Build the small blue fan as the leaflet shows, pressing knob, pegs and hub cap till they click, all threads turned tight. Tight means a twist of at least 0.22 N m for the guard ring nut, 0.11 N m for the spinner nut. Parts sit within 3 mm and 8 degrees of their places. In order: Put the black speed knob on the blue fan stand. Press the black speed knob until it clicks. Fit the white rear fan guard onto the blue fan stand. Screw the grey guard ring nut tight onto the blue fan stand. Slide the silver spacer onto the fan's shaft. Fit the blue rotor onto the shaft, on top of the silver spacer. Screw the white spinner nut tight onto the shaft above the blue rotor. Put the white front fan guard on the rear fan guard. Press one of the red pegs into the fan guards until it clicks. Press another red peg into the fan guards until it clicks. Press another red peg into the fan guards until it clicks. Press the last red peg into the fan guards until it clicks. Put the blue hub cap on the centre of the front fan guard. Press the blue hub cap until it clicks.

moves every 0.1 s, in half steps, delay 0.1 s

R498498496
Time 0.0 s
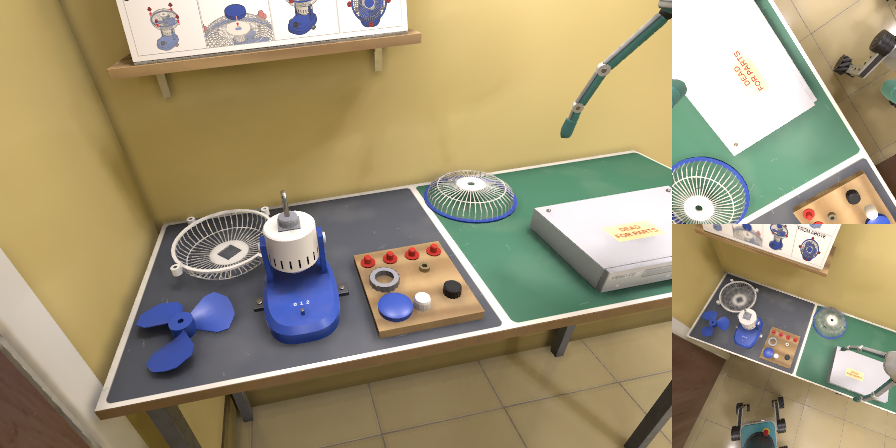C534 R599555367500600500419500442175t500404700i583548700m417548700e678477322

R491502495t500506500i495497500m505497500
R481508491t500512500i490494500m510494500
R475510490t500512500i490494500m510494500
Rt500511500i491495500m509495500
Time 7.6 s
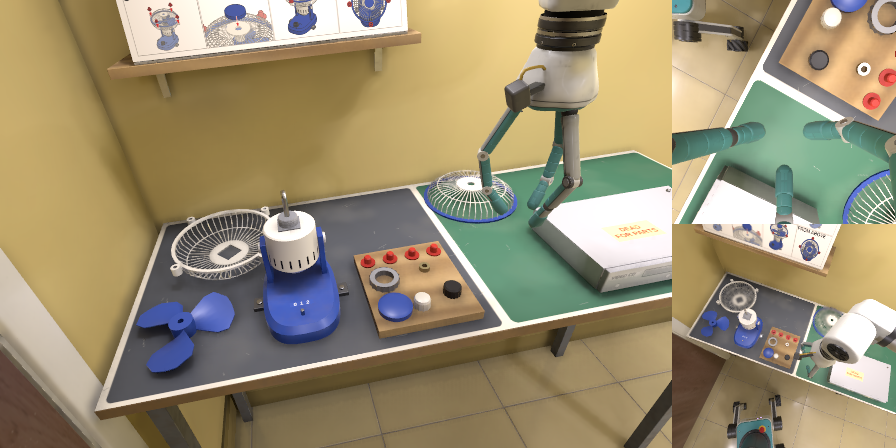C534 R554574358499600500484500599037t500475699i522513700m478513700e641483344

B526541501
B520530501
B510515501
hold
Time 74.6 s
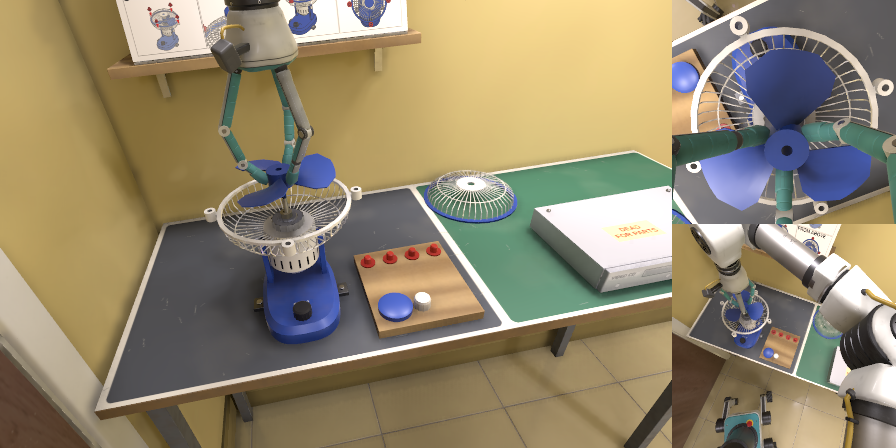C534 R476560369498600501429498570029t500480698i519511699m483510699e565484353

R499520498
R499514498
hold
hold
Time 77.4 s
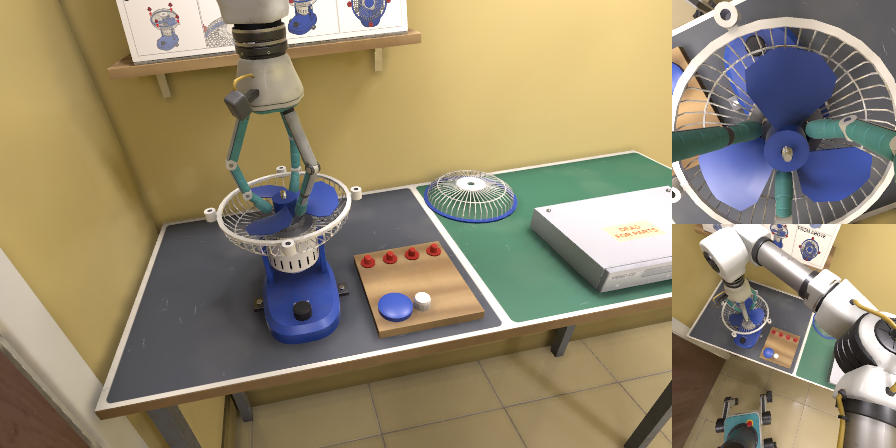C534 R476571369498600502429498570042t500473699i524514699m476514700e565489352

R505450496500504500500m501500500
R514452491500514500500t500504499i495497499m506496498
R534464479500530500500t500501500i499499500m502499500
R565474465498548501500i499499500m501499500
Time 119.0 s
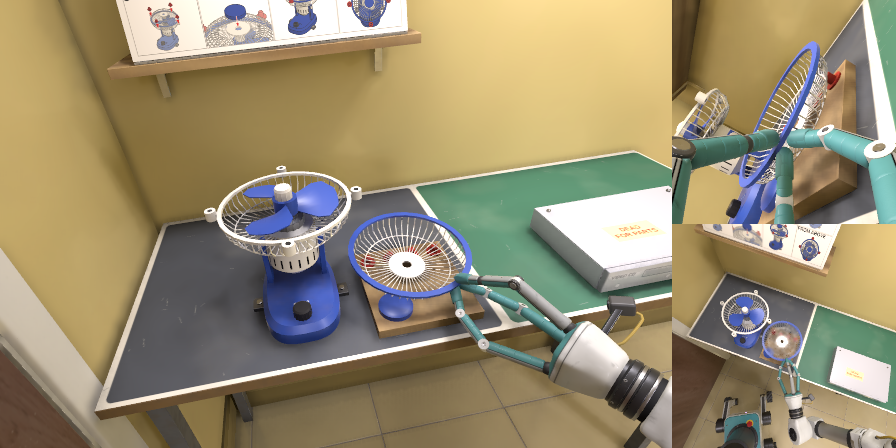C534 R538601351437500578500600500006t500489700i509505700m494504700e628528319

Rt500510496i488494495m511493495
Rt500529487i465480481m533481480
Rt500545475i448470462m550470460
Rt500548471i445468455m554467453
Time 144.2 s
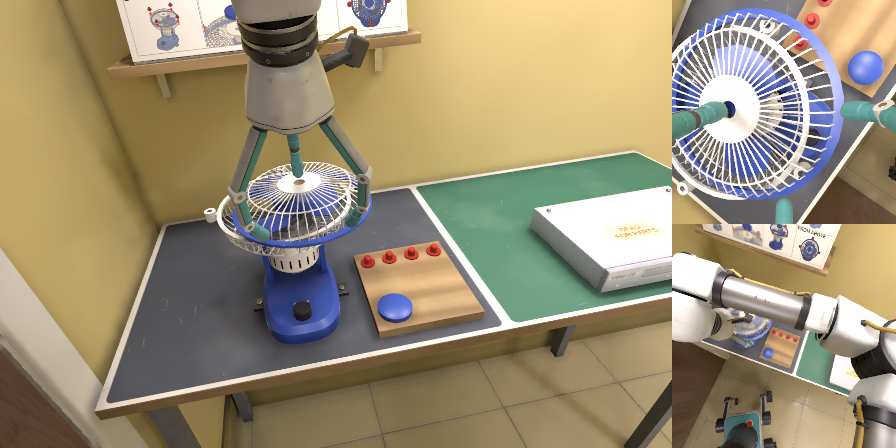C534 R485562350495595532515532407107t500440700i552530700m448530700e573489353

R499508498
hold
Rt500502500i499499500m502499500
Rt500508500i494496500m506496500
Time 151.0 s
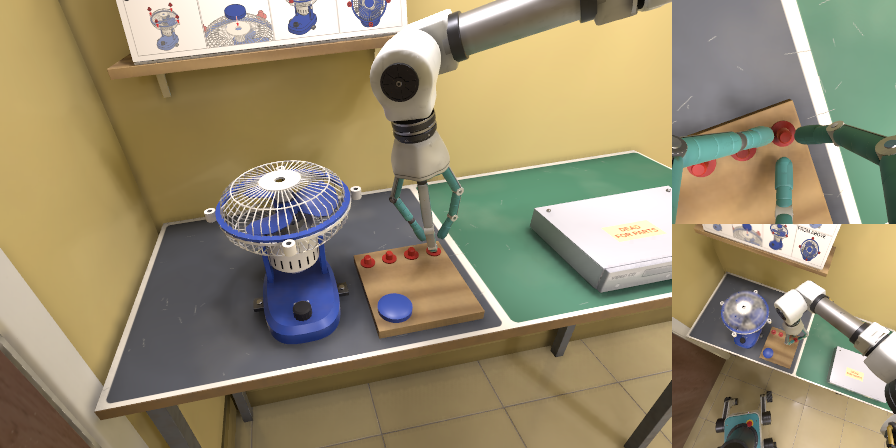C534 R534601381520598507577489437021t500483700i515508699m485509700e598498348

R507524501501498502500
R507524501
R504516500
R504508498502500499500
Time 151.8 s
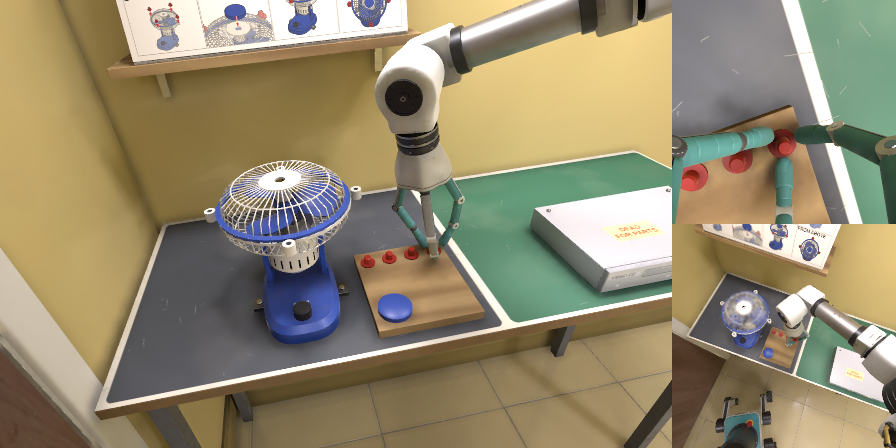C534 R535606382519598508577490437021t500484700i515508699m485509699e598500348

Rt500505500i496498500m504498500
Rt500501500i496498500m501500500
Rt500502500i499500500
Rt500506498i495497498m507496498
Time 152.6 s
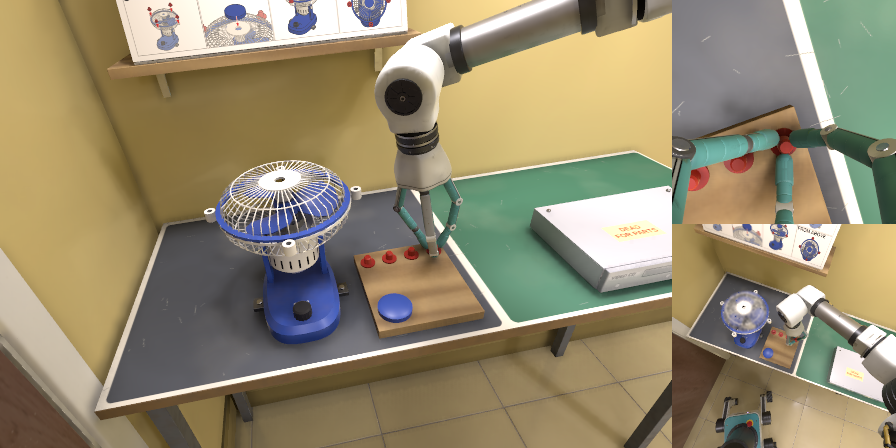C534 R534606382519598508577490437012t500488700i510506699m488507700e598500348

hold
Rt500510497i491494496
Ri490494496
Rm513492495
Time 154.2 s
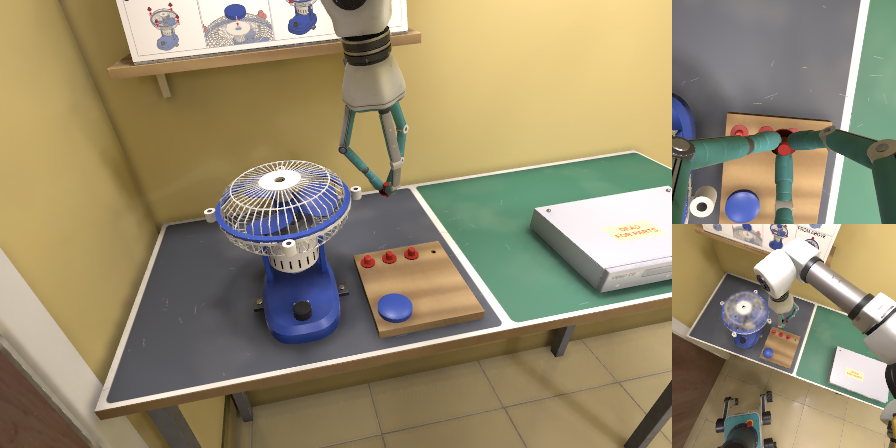C534 R512573386512598514597491479008t500490699i508506698m490506699e590488352

R384402512502440499500
R376416510502436499500
R369434504502430499500
R365458499503424496500
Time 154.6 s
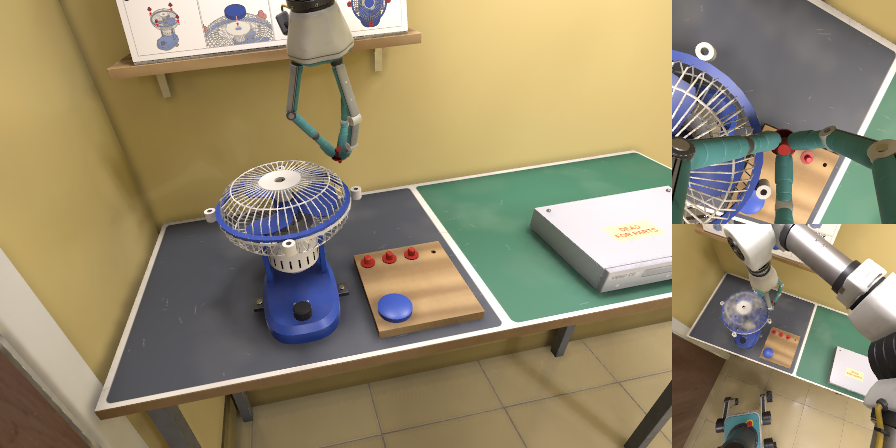C534 R493559388507598517599491513008t500490699i508506698m490506699e576482353

R378478495503426496500t500510497m513493495
R403496497503434496500
R435508504504452498500
R466518516502470499500
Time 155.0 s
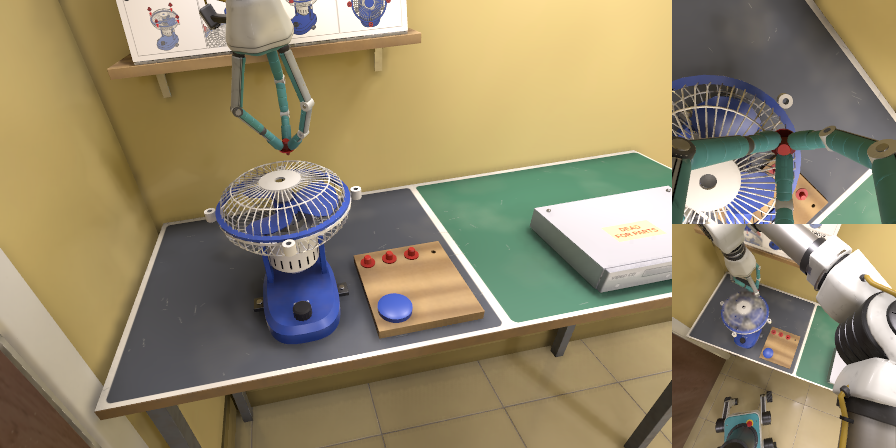C534 R474555389502598520586488549008t500490699i508506698m490506699e561480352

R485520520
hold
hold
R500498500503500501500
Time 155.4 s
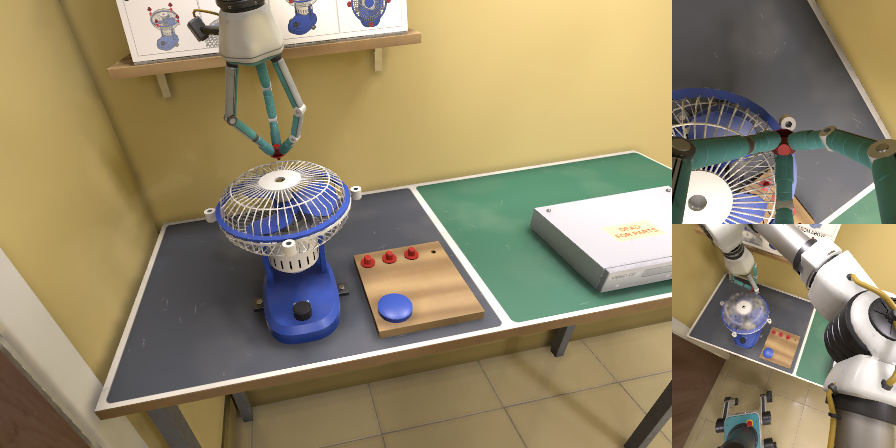C534 R471559392501598520581488557008t500490699i508506698m490506699e557481352

hold
hold
R497510508498500501500
R497522517
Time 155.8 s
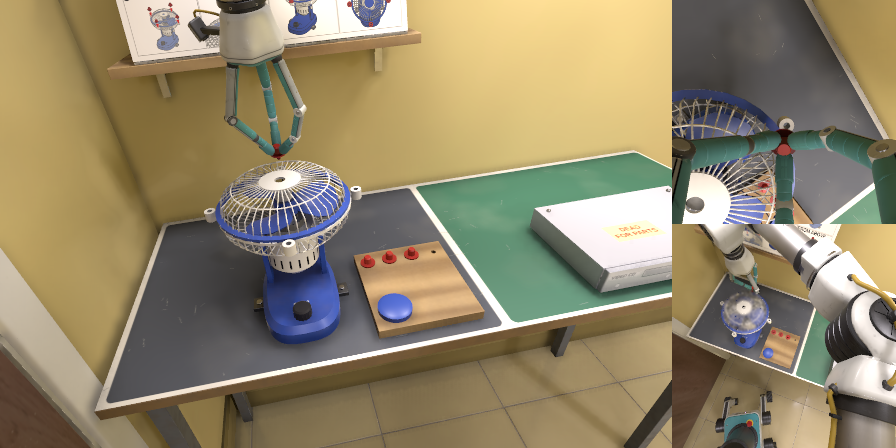C534 R471559392500598521581488557008t500490699i508506698m490506699e557481352

R497532517
R498532510
R498530501501500502500
R498524496
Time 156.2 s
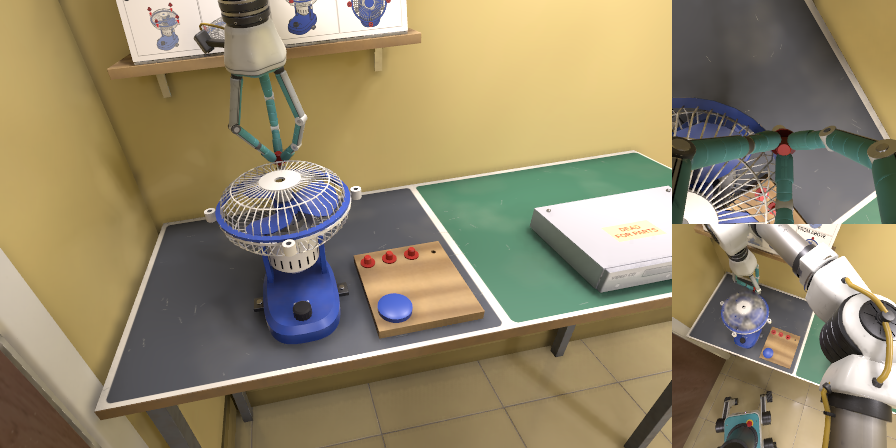C534 R471563395500598520582489557008t500490699i508506698m490506699e555483351

R499516498
hold
R500512500
hold
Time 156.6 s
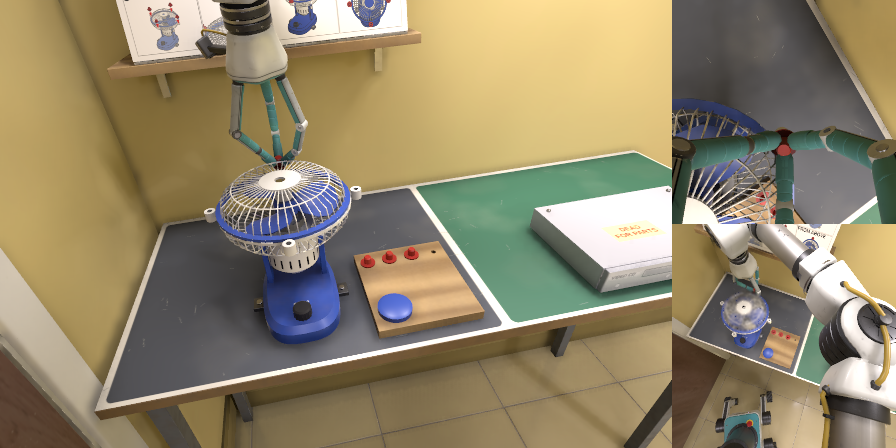C534 R471565394499598520582489557008t500490699i508506698m490506699e555485351

hold
R499522503t501514495i483488492m517490493
R500532504t501515494i482487491m518489492
R500542504t501515494m519489492
R501548506i483489492m519488492
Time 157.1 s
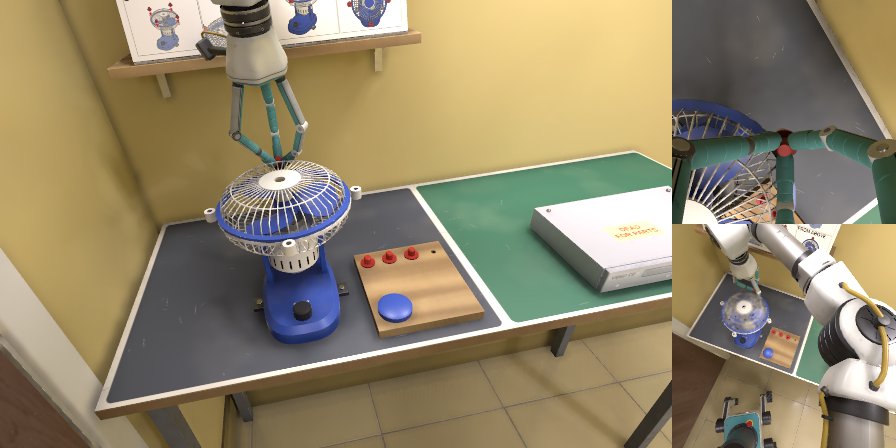C534 R471565394499598520582489557007t500491698i508506698m491506698e555485351

R501548506
hold
R502532508
R503518507
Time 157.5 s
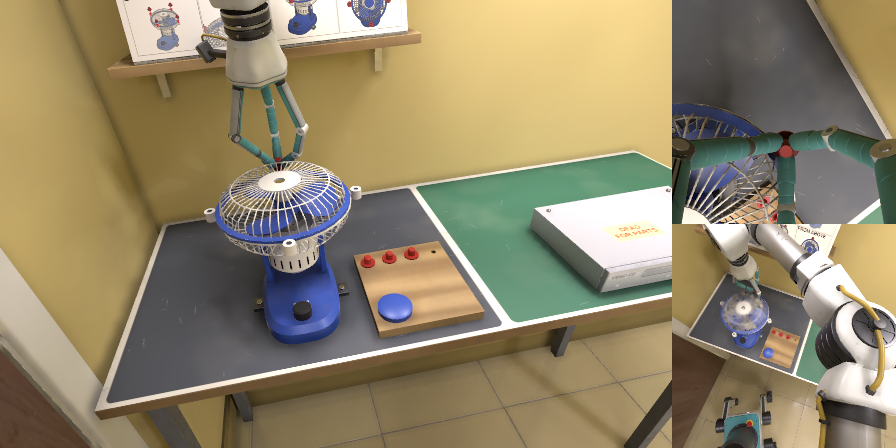C534 R470566394498598521582489557007t500492697i508506697m491507697e554486351

R503508507
R503500505
R503498505
hold
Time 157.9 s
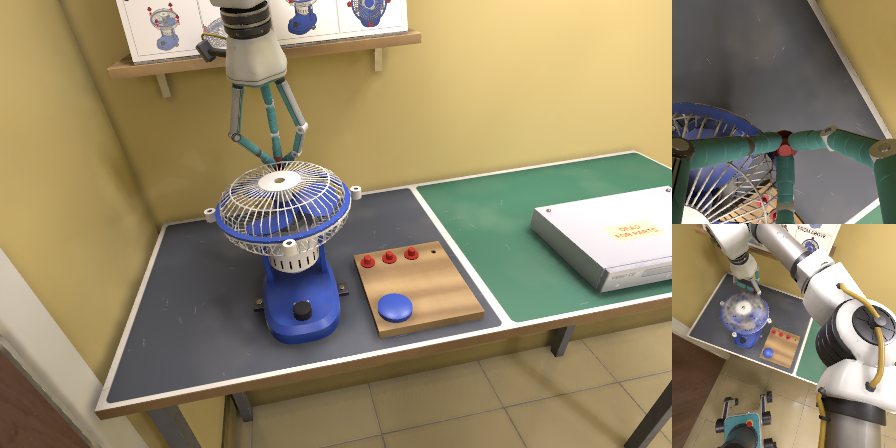C534 R470566395499598520582489557007t500492698i508506697m491507697e554485351

hold
R503502501
hold
hold
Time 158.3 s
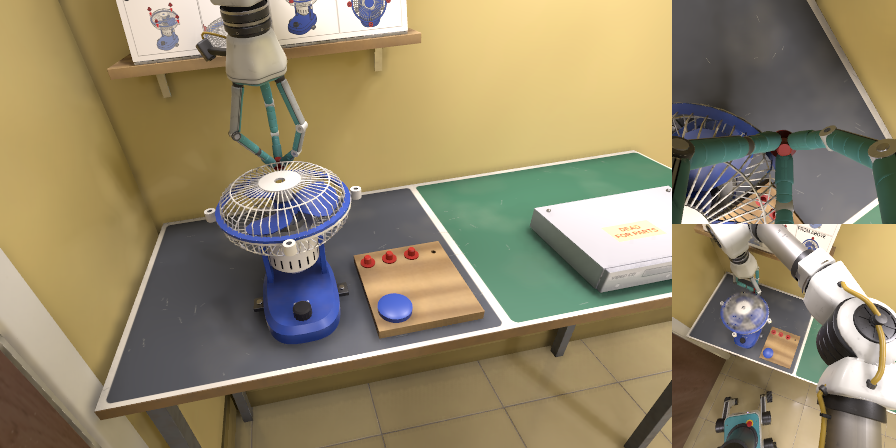C534 R470566395499598519582489557007t500491698i508505698m491506697e555485351

R501494502t500514496i485490494m518491494
R500486500t500513496i486491495m516492495
R500480500t500512496i487492495m515492495
R499476498
R499478498t500511496i488492494
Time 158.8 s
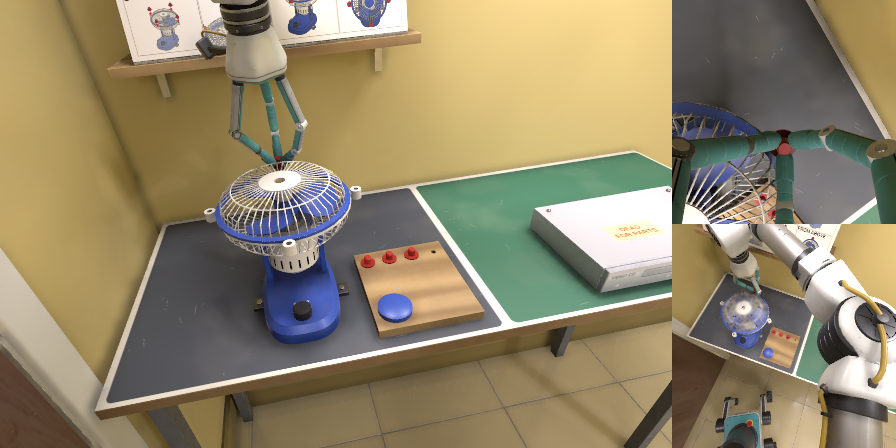C534 R471565395499598519582489557007t500491699i508505699m491506698e555485351

Rm514492494
hold
Ri488493495m513492495
R500496496
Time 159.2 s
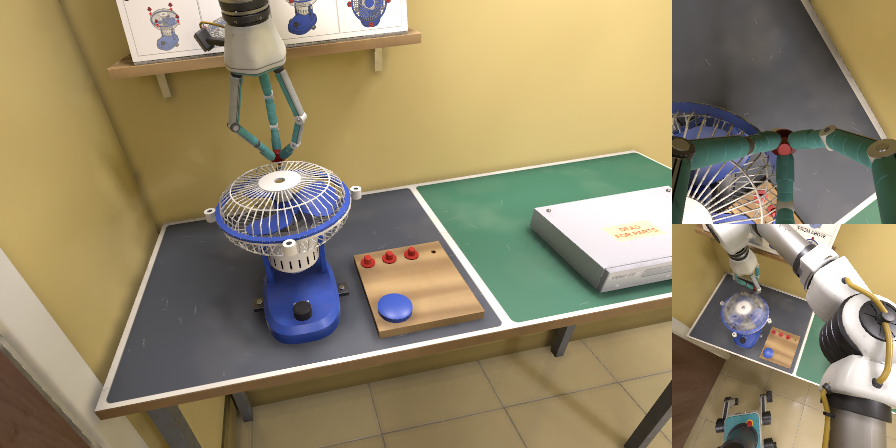C534 R470563395499598520582489557008t500491699i508505699m491506699e555483351

hold
R502502495
R504510494498500501500
R506518493496500502500
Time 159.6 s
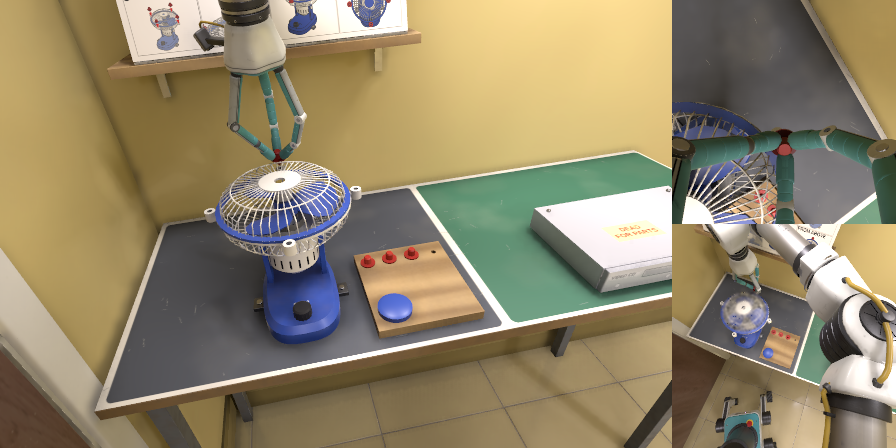C534 R470562395499598520582489557008t500491698i508506699m491507699e555483351

R504522494
R502518495
hold
R502512499
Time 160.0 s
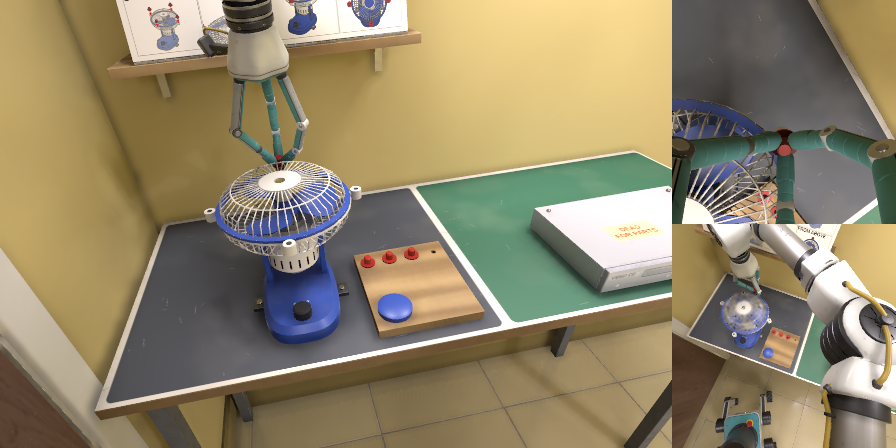C534 R471565394498598519582491557007t500491698i508506698m491507699e556485351

hold
Rt500509497i489492495m513491494
hold
R502510499
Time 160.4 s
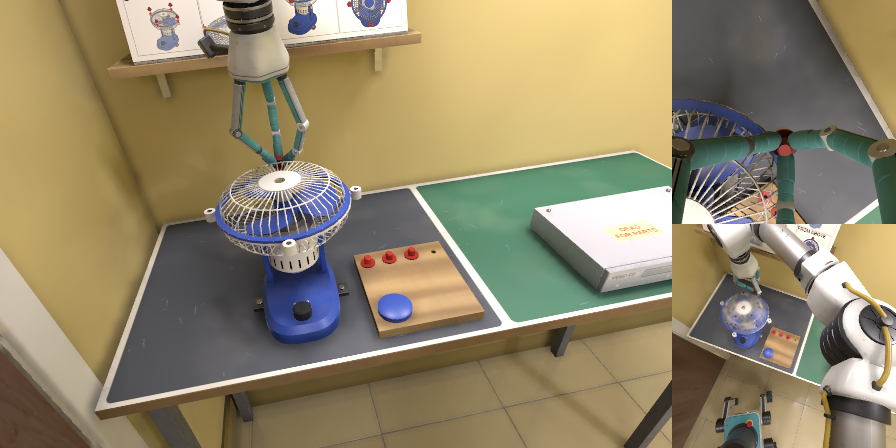C534 R471565394498598519582491557007t500491698i508506698m491507698e556485351

R502500499
R502490499
R502480499i489494496m512491495
R502474499
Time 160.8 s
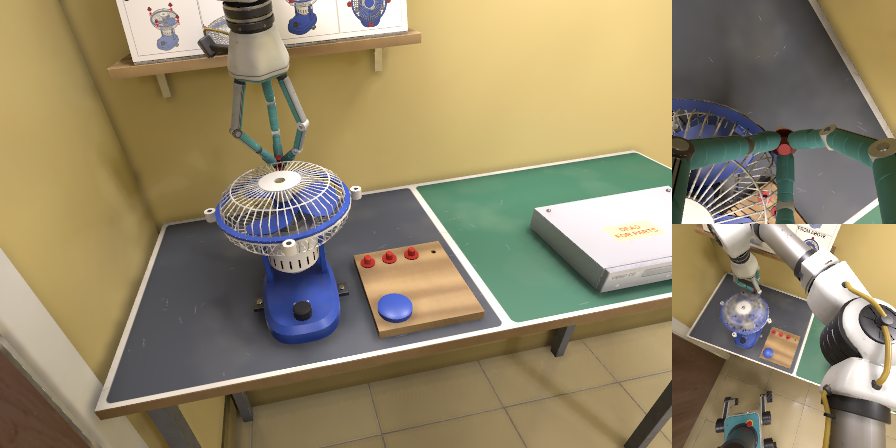C534 R471565394498598518582491557007t500490698i509505698m491506698e556485351

R501476497
hold
hold
hold
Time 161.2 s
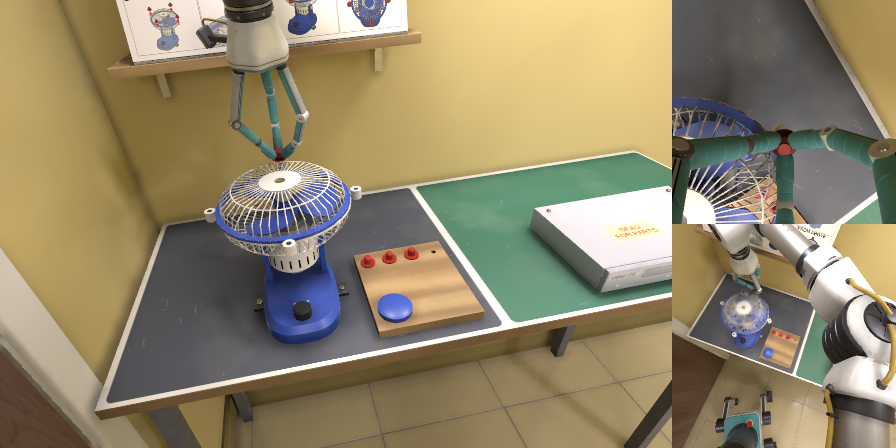C534 R471562395498598518582491557008t500490698i508506698m491506698e556483351

hold
R498508496503500501500
R497520495
R500528496
R500526496
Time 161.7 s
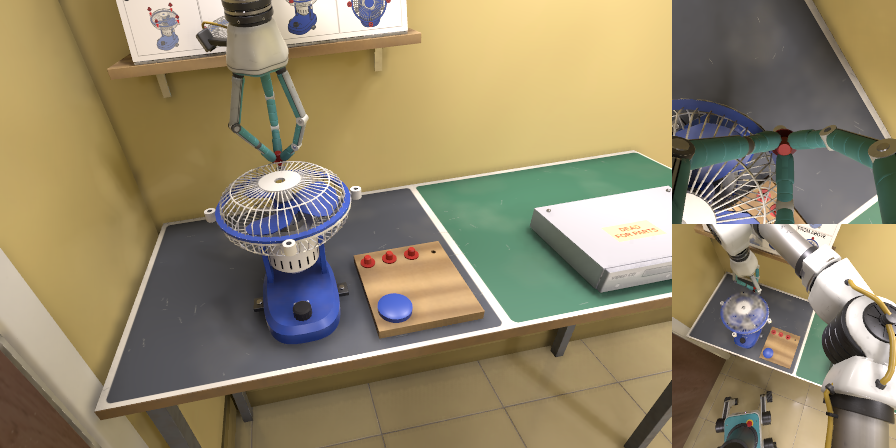C534 R471564394498598519582491557008t500490698i508506698m491506698e557484351

R499518498
hold
hold
hold
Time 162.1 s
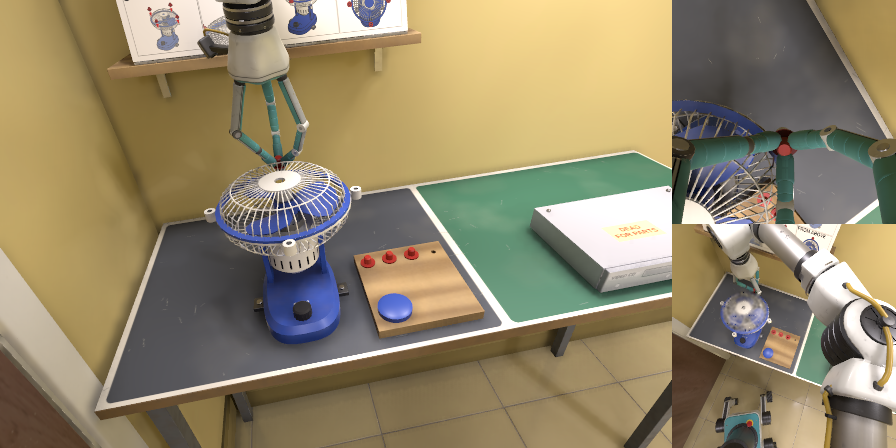C534 R471565394498598520582491557008t500491698i508506698m491506698e556485351

R500524500t500512496i487492495m516489493
R501536502t500515495i484490493m519487491
R499546503i483489493m520487491
R502554504i482489493m518488493
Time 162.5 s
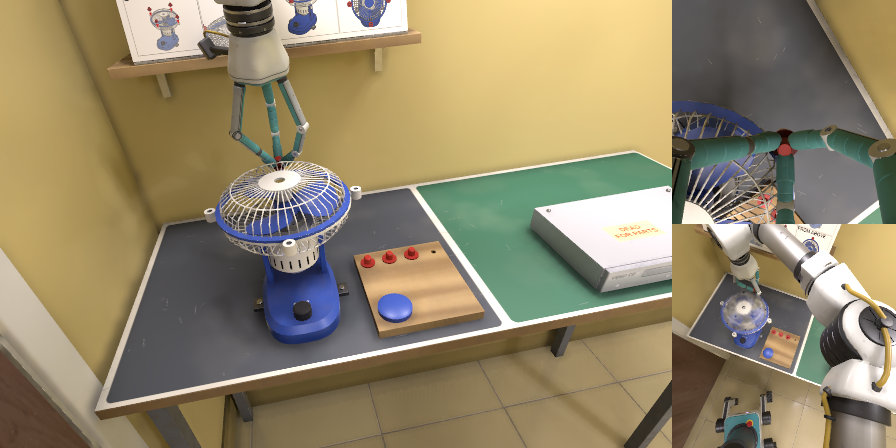C534 R471566394497598520582491557007t500491698i509506698m492506697e556485351

R503554505t500515495
R503550505
R503538505
R504518503
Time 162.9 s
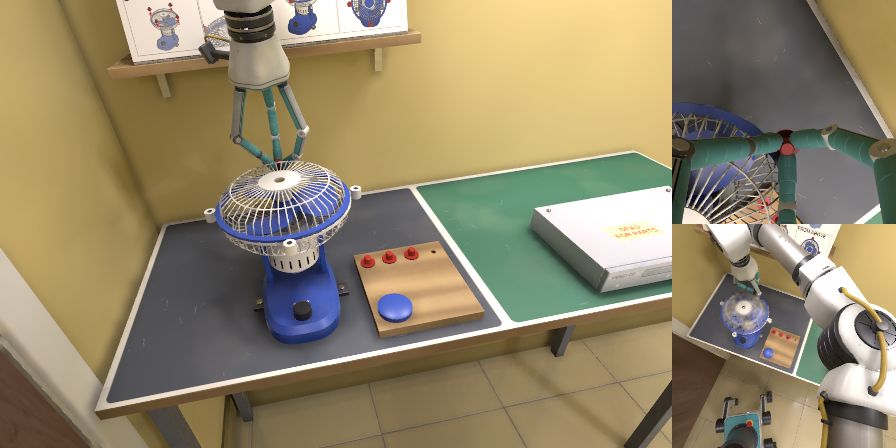C534 R470567394497598520582491557007t500493697i510507699m493508697e555487351

R504506503
R504496503
R504494503
hold
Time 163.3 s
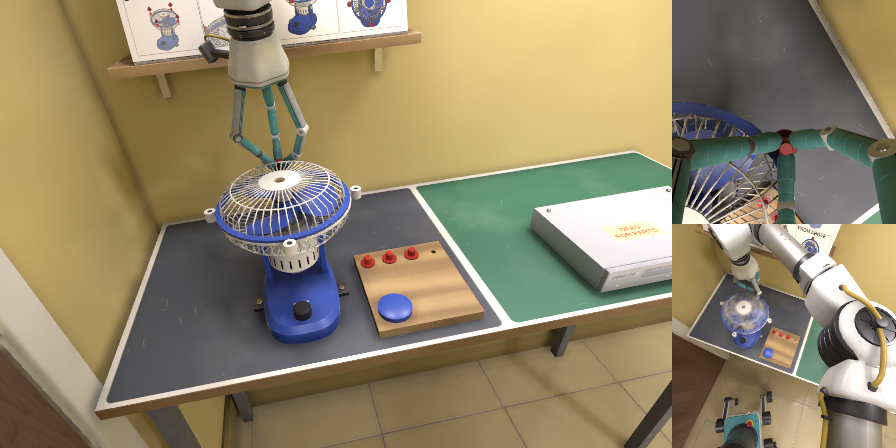C534 R470567395498598519582491557007t500491698i509506699m492507698e556486351

hold
Ri483490492m519489492
R502498499
hold
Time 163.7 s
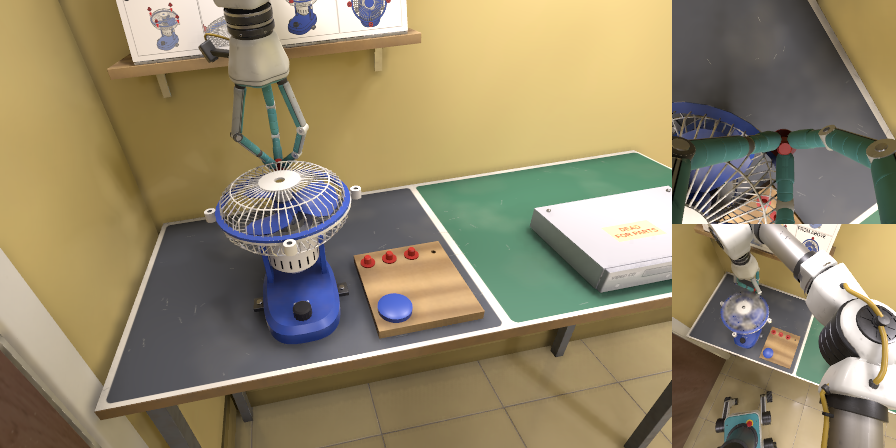C534 R471566395498598519582491557007t500491698i509505699m491506698e556486351

Rt500508497i491495496m510494496
Rt500499500i499500500m500499500
Ri501500500m499500500
Rt500499500i501501500m499501500
Rt500499500i502501500m498501500
Rt500498500m498501500
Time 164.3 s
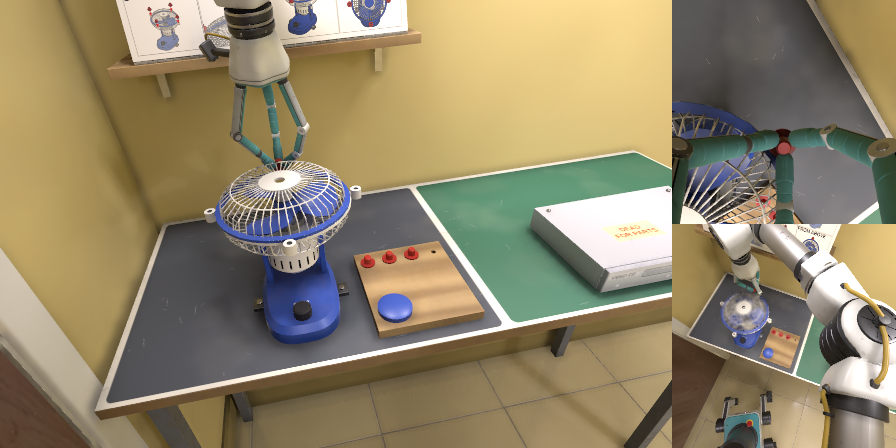C534 R471566395498598519582491557011t500489699i510506699m490507698e556486351

Rm498502500
hold
R500490496
R501476493503498501500t500499500
R515464489t500498500i502501500
R541460483503494501500t500499500
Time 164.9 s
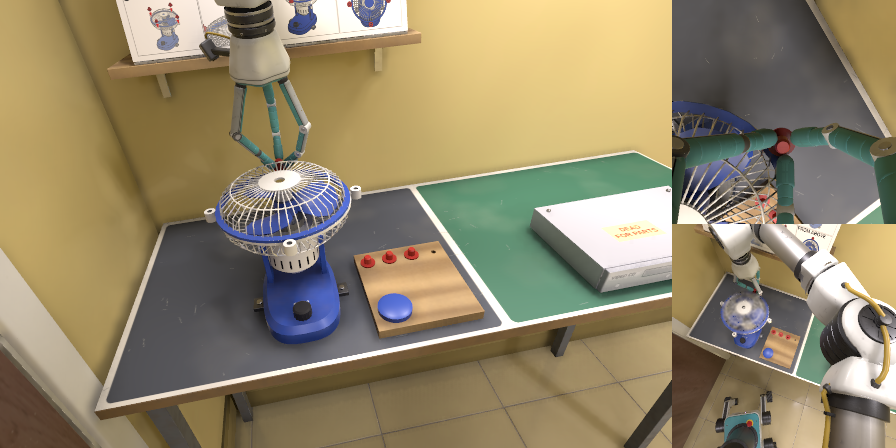C534 R471566395498598520582490557015t500486699i511507699m488508698e557485351

R576464478500492500500t500498501i502502500m499500501
R606470472499490498500i502501500m498500501
R629480468498490496500t500498500
R640492465498488496500t500499500
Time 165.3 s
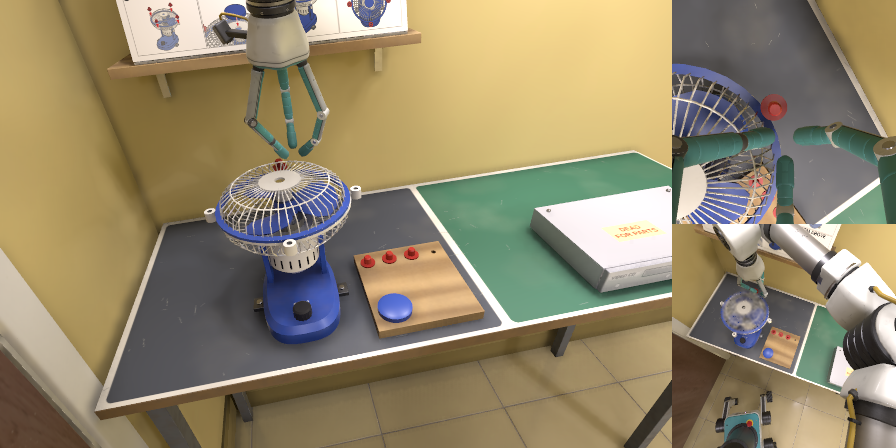C534 R478561393497598521580490559018t500484699i514508699m487509699e568482353

R640512463496488495500t500499500m499500500
R634536461493486494500
R620564463490486494500
R604588467488484493500
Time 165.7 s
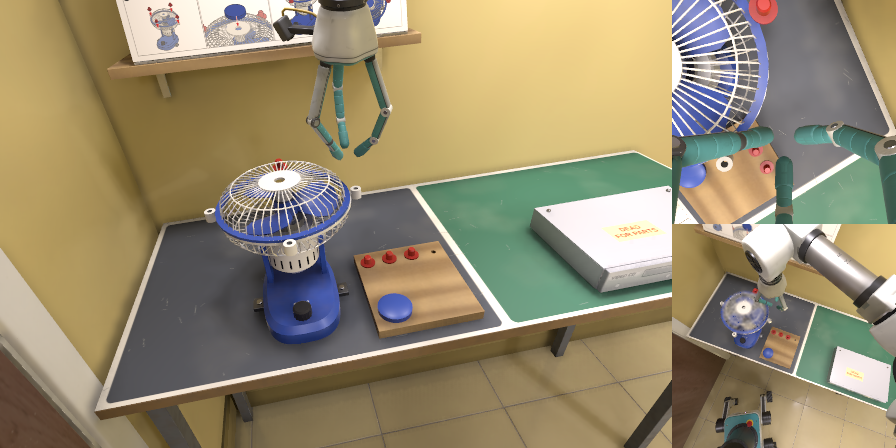C534 R502561388497598519575489565021t500483699i515508699m486508699e590482352

R586608471485484492500e554532483
R569620472485484492500
R557626475485486492500
R546628476486486493500
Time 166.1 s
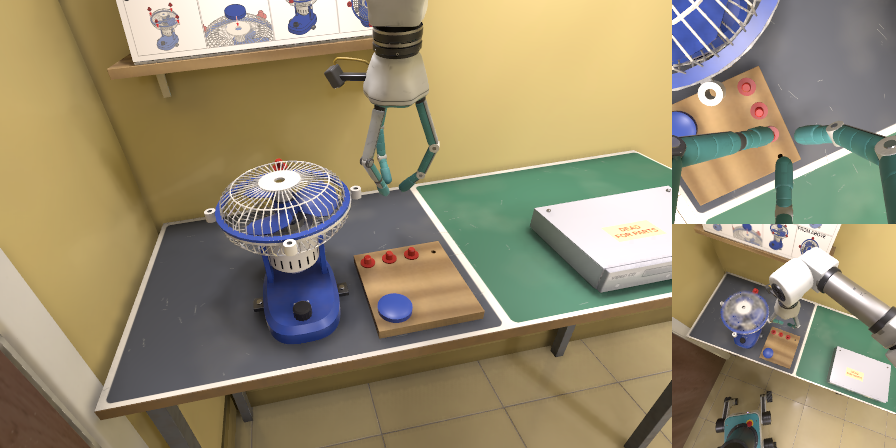C534 R516575383499599513570491571021t500483699i515508699m485508699e601487349

R534616482489488494500
R520596491492492497500
R509566496495494498500
hold
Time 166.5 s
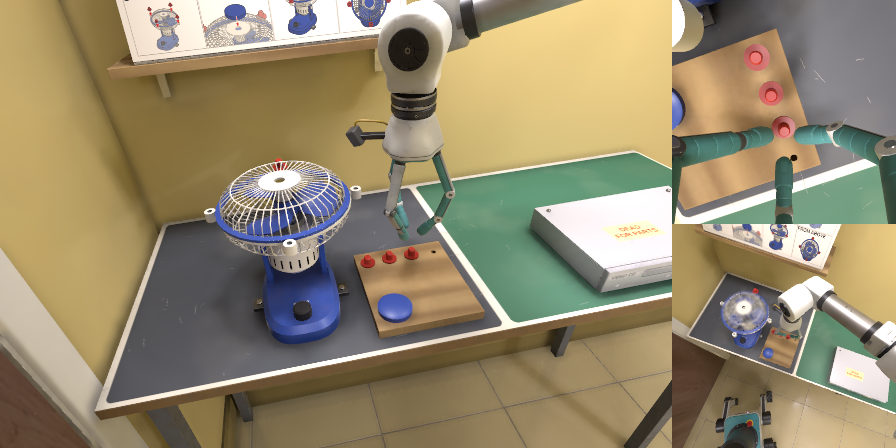C534 R524595380503600505564494577021t500483699i515508699m485508699e602494348

hold
hold
hold
hold
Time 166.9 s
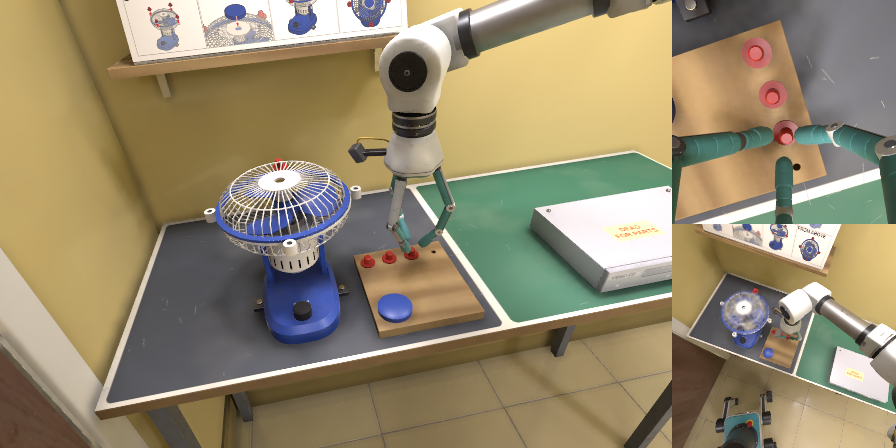C534 R525601379503600504562495578021t500483699i515508699m485508699e601496348

R499508498502500499500
R498518501
R498526501
R500526500
hold
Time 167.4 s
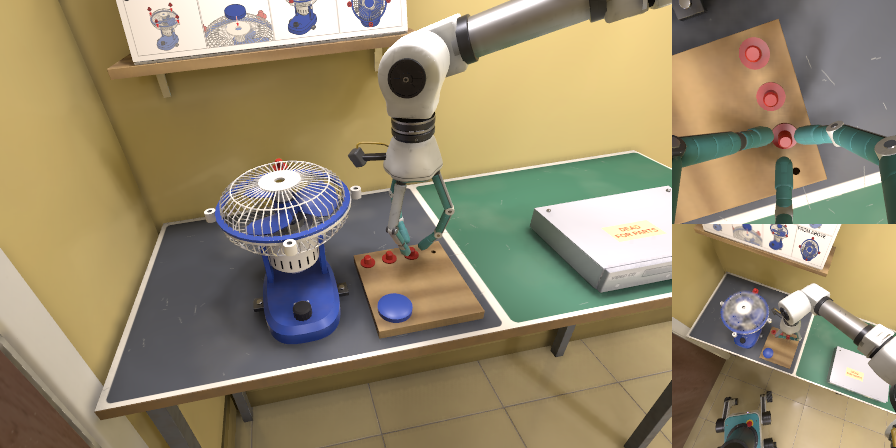C534 R525603380503600504562495578021t500483699i515508699m485508699e600497348

R501508497
hold
Rt500502500i498499500m502499500
Rt500504500i496498500m503498500
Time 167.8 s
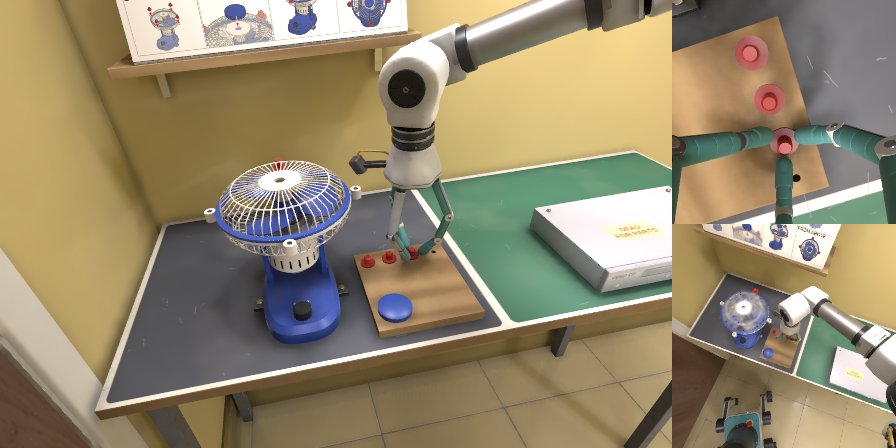C534 R525606380503600504562495578021t500483699i515508699m485508699e599498348

Rt500504500i496498500m503498500
Rt500504500i496498500m503498500
Rt500504500i496498500m503498500
R499496498t500504500i496498500m503498500
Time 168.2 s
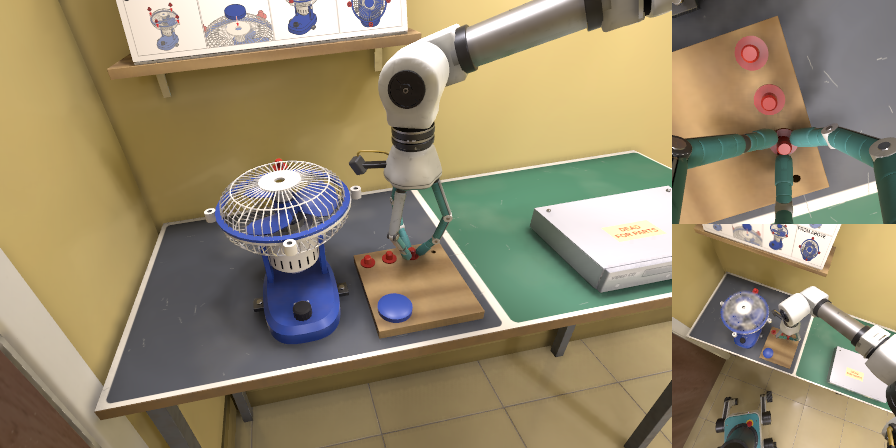C534 R525606380503600504562495578012t500488699i511506699m489506699e599498348

Rt500501499i498499499m502499499
Rt500505498i493495497m507496497
Rt500510496i488492495m512493495
Rt500511496i487492494m513493495
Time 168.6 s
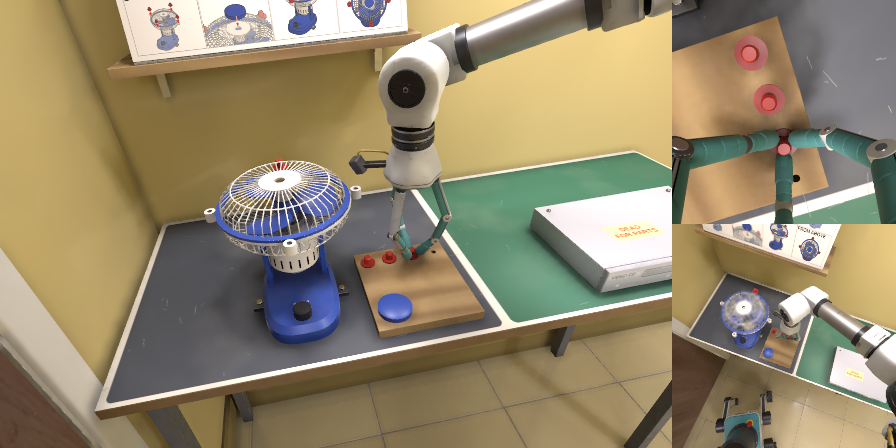C534 R525606380503600504562495578010t500489699i509505699m490506699e599498348

hold
Rt500509497
Rm513493495
hold
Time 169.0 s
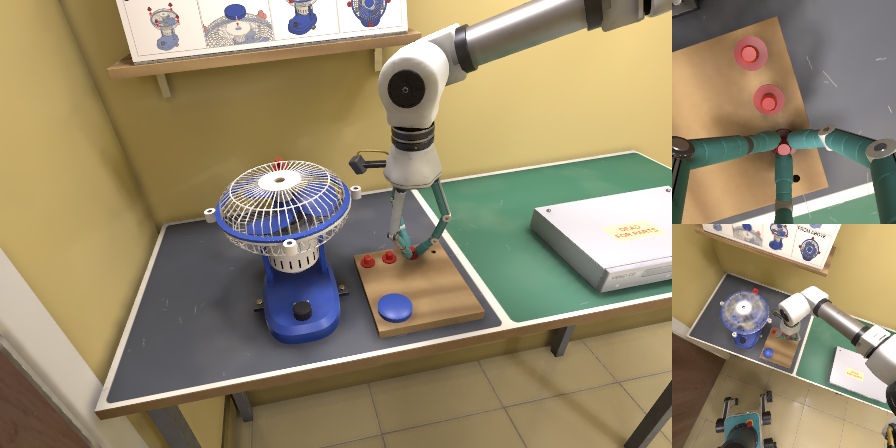C534 R525606380503600504562495578008t500490699i508505699m490505699e599498348

hold
R498480496
R498462496500502500500
R496432495500504500500
R490410494500506500500
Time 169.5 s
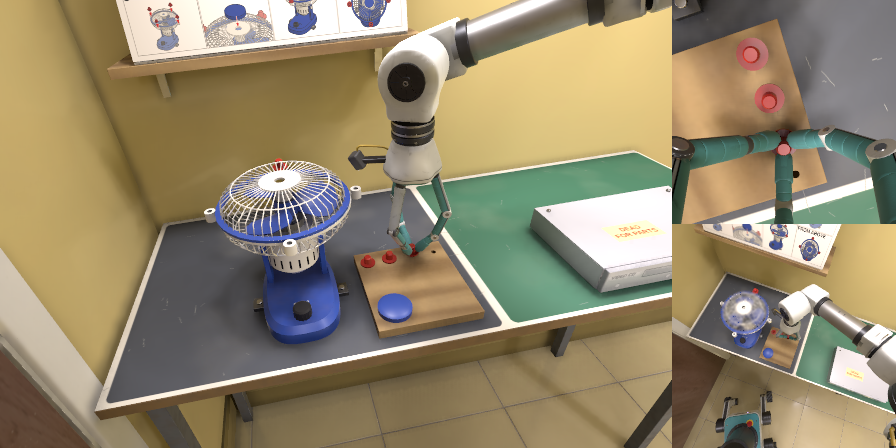C534 R525603380503600504563495578008t500490699i508505699m490505699e600498348

R479388488500506500500
R468374484500506500500
R455368479500506500500e485452511
R444368475498506501500e477450513
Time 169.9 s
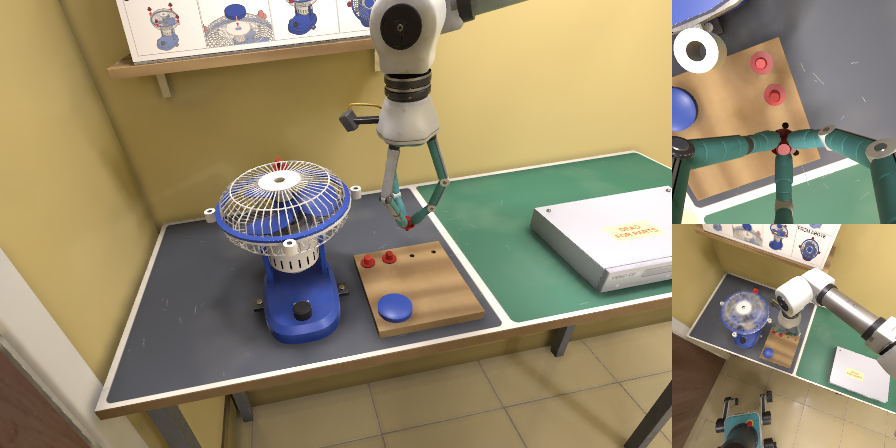C534 R522589379503600504565495576008t500490699i508505699m490505699e601492349

R433372474498506501500
R423380472498508501500
R409390472498510501500
R397402473500512500500
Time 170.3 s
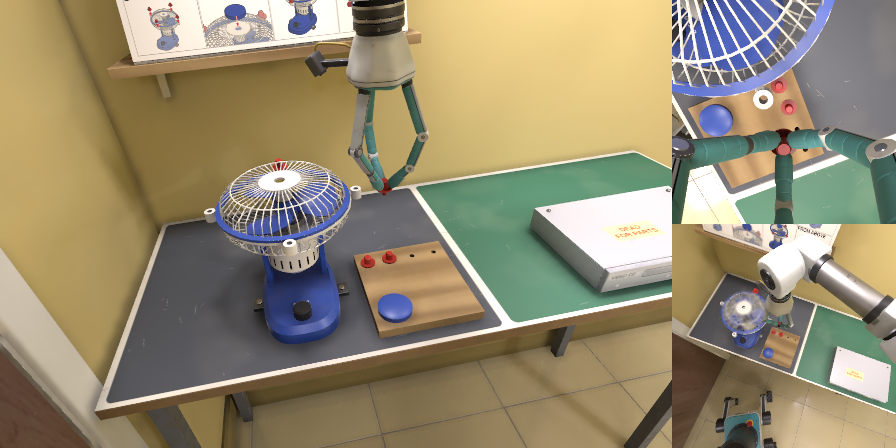C534 R510566375502600503568496573008t500490699i508505699m490505699e596484351

R384418475500518500500
R374432476500522500500
R367450476500528500500
R363464476501532502500
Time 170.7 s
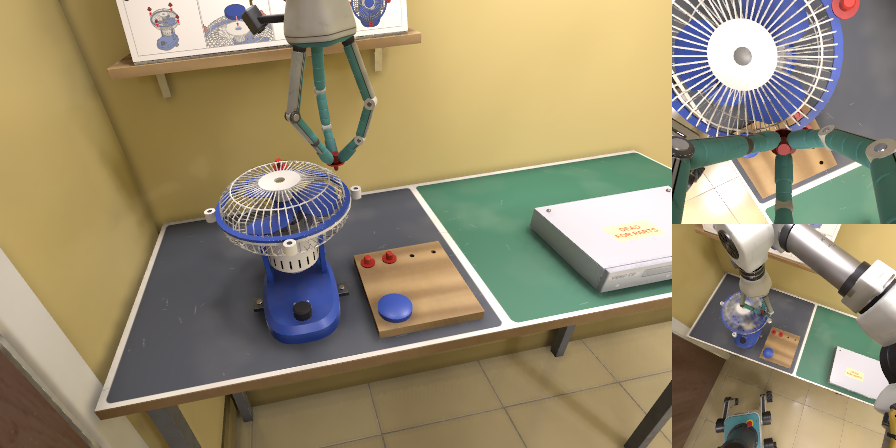C534 R495555372503600503574496567008t500490699i508505699m490505699e580480353

R360482475501538502500
R358494476501544502500
R358508476501550502500
R363520476501554502500
